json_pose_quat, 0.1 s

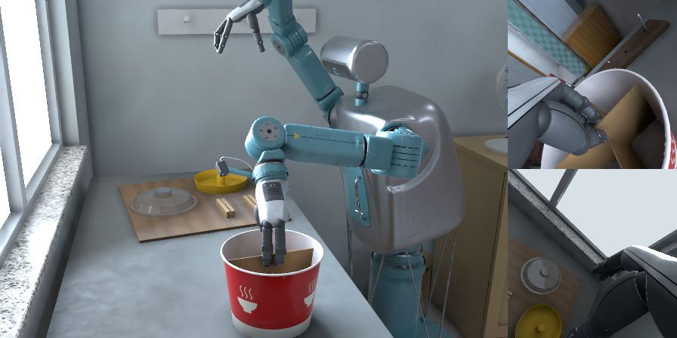R 507 -45 429, 0 0 -100, 100 0 0, 96, tips 15 -12 123, 21 106 124, 4 106 125. L 571 619 123, -2 4 -100, -2 -100 -4, 0, tips 16 -40 124, 24 -52 125, 5 -51 124. Base. Camera 774 1476 574, -19 -93 -31, -98 20 0
{"right": {"position": [0.507, -0.045, 0.429], "rotation": [0.000, -0.707, -0.707, 0.000], "gripper": 0.096, "thumb": [0.015, -0.012, 0.123], "index": [0.021, 0.106, 0.124], "middle": [0.004, 0.106, 0.125]}, "left": {"position": [0.571, 0.619, 0.123], "rotation": [0.022, -1.000, 0.008, 0.010], "gripper": 0.000, "thumb": [0.016, -0.040, 0.124], "index": [0.024, -0.052, 0.125], "middle": [0.005, -0.051, 0.124]}, "base": [0.000, 0.000, 0.000]}

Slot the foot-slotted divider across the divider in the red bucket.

{"left": {"position": [0.571, 0.619, 0.113], "thumb": [0.018, -0.059, 0.116], "index": [0.022, -0.045, 0.122], "middle": [0.005, -0.042, 0.120]}}
